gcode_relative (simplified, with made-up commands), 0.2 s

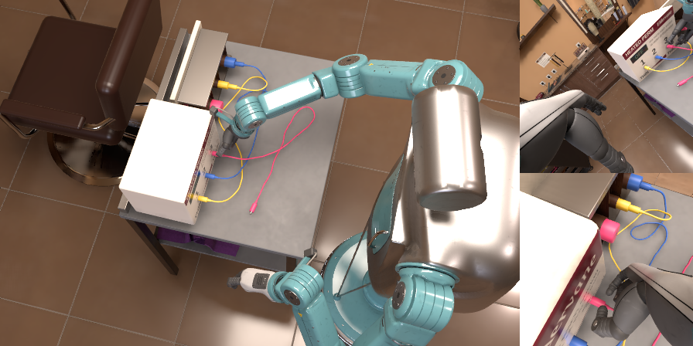R 592 -134 62, 38 64 -66, -2 -71 -70, 13, tips 17 27 107, 18 66 107, 6 44 72. L 377 242 229, -2 0 -100, -100 0 2, 96, tips 15 12 123, 21 -106 124, 4 -106 125. Base. Camera 256 496 1655, 12 -35 -93, -97 -24 -4

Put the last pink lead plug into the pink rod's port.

T1 G91 G1 X-24.1 Y4.1 Z8.2 A-3.7 B-3.5 C7.9 S12.1
T1 M100 (middle) 0.0 -1.1 0.4
